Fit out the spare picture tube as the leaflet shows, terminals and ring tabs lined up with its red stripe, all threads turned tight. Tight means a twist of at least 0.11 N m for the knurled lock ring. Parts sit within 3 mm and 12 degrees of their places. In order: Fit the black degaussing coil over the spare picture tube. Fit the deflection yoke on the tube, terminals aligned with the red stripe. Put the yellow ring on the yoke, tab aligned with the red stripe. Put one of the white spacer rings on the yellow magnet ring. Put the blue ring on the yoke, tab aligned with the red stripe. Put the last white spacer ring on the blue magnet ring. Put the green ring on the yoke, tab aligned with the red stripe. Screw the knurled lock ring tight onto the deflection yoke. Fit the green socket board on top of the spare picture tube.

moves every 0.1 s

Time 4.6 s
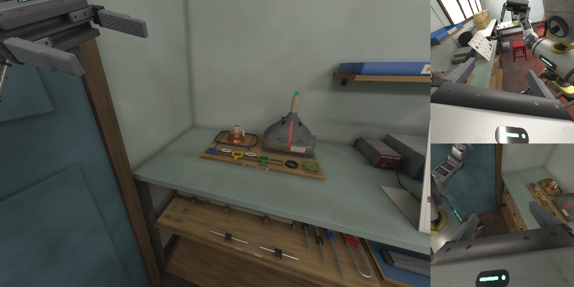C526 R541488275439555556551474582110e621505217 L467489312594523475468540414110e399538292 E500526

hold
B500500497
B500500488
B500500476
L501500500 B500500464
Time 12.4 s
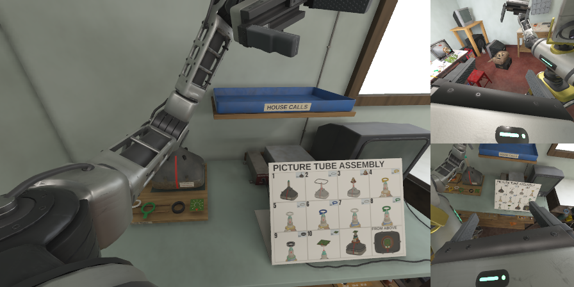C529 R560487233495555583593474524110e578504136 L532488311551523417417540460110e469537344 E544529

E589507
E554504
hold
hold
hold
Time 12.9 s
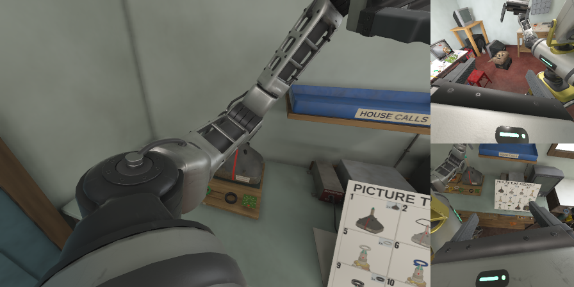C531 R556486210527555579595474486110e536504113 L561487292515523404408540495110e515536347 E566531

hold
hold
hold
L493503509501496501500
L485507519503492501500
L478514528504487502500
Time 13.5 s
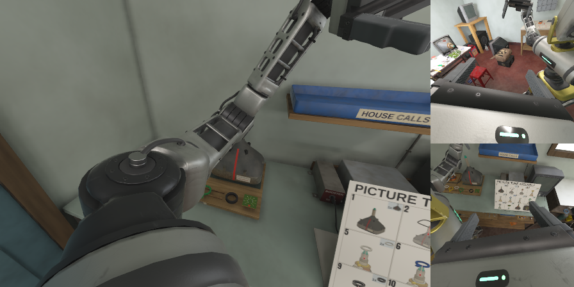C531 R556486210527555579595474486110e536504113 L556489297523526406409539489110e510537350 E566531

L475521533504484503500
L474526535505483503500
L475528534505483503500
L479526529504485503500
L482524524503487503500e442501500
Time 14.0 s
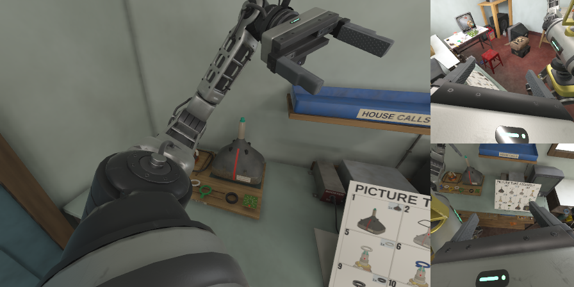C531 R556486210527555579595474486110e536504113 L544503315548534419414536464110e479543356 E566531

L484523522503488504500e450499497
L484522521504488504500e467511494
L485523522503488504500e485524493
L484525524503487504493
L481530527503485504500
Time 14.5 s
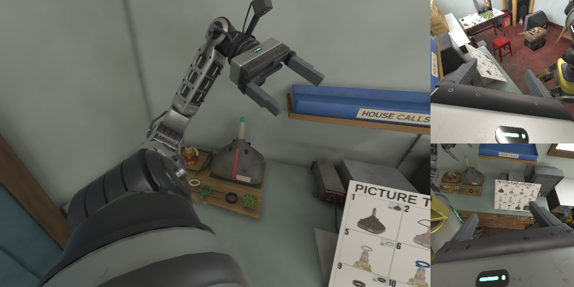C531 R556486210527555579595474486110e536504113 L535515327563542435423533446103e463551353 E566531

L478533531503483505486
L478536532503482506500e487532483
L479536532503482506486e475524481
L479536531502482506500e469517480
L478536531502483506487e466514478
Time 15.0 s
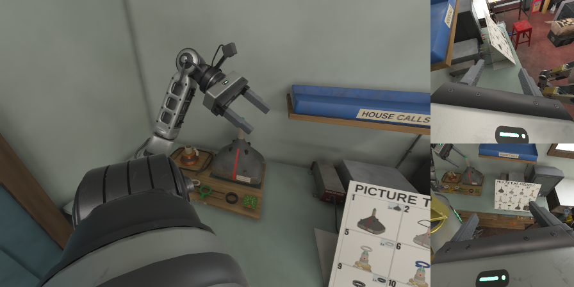C531 R556486210527555579595474486110e536504113 L523535344577551461442529424062e454567343 E566531

L479536532502483506500e465510476
L479537532502482507486e467508475
L479537531501482507500e473509475
L479537531500482506486e476508476
L479537531500482506500e481509477
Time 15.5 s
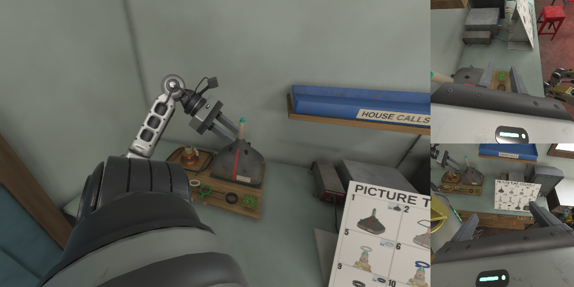C531 R556486210527555579595474486110e536504113 L513553359579559485464525410034e438573330 E566531

L479538531500482507486e487510479
L480538531500482506500
L480538531499482506497
L480538531498482506500
L480538530498482506500
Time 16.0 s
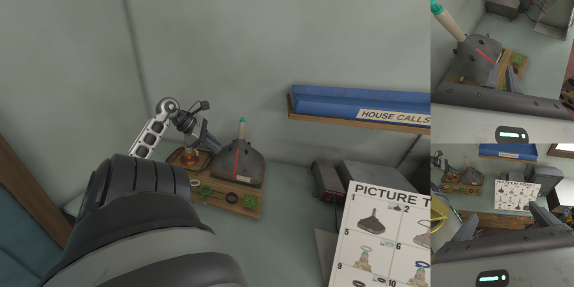C531 R556486210527555579595474486110e536504113 L501573376573568510493521402017e433578320 E566531

L479539530498482506500
L479538530498481506500
L480539530498481505500
L480539530498482505500
L480539530497482505500
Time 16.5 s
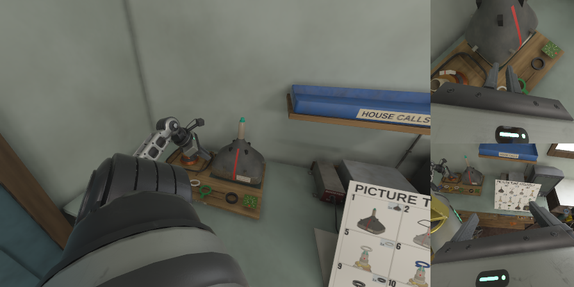C531 R556486210527555579595474486110e536504113 L489597394557577530528517405017e432581315 E566531

L481539529496482505500
L482538527496483504500
L484534523497485504500
L489526516498489503500
L494517509499494502500e507505501
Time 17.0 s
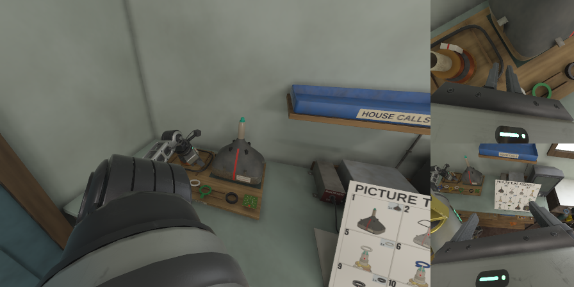C531 R556486210527555579595473486110e536504113 L481614405543582538549514414017e435582317 E566531

L497508504500497501500e505504500
L500502501500499500500
hold
hold
L503511498
L505521498
